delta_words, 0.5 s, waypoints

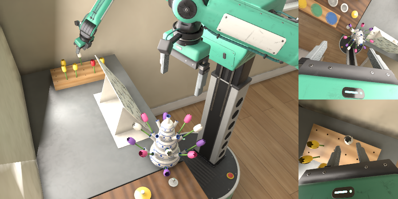R -391 895 1368, -39 87 30, 60 -2 80, 42. L 92 442 547, -1 100 0, -68 -1 73, 110. Base. Camera 1862, 1 69 73, 100 -2 0

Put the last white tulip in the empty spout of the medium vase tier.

R left 18 down 34 away 17 tipaway 4 tipleft 4 close 2 L right 0 tipaway 0 B500500500
